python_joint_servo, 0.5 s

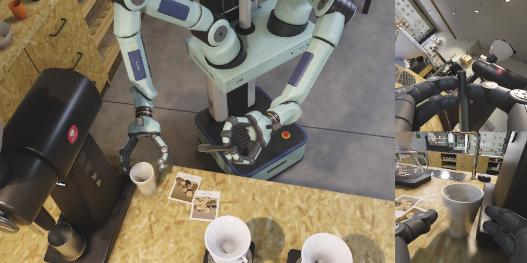R joints 81 19 7 136 114 72 -110, 382 -699 70, 82 -47 -33, -49 -87 0, 82, tips 0 -53 177, 15 52 178, -15 51 178. L joints -30 74 19 76 113 60 -49, 578 -488 239, 22 -94 25, -65 5 76, 8, tips 0 18 158, 15 -12 159, -15 -13 159. Torso joints 527. Camera 1098 -785 1148, -55 23 -80, 51 85 -11
right.servo_j([1.412, 0.323, 0.123, 2.365, 1.985, 1.249, -1.928])
right.gripper.move(0.082)
right.move_thumb(0.000, -0.053, 0.177)
right.move_index(0.015, 0.052, 0.178)
right.move_middle(-0.015, 0.051, 0.178)
left.servo_j([-0.530, 1.292, 0.329, 1.329, 1.974, 1.039, -0.848])
left.gripper.move(0.008)
left.move_thumb(0.000, 0.018, 0.158)
left.move_index(0.015, -0.012, 0.159)
left.move_middle(-0.015, -0.013, 0.159)
torso.move(0.527)

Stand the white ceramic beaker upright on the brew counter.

right.servo_j([1.364, 0.360, 0.129, 2.299, 2.050, 1.193, -1.907])
right.move_index(0.015, 0.051, 0.178)
right.move_middle(-0.015, 0.052, 0.178)
left.servo_j([-0.529, 1.292, 0.329, 1.328, 1.972, 1.040, -0.847])
left.gripper.move(0.000)
left.move_thumb(0.000, 0.008, 0.153)
left.move_index(0.015, -0.004, 0.155)
left.move_middle(-0.015, -0.003, 0.154)
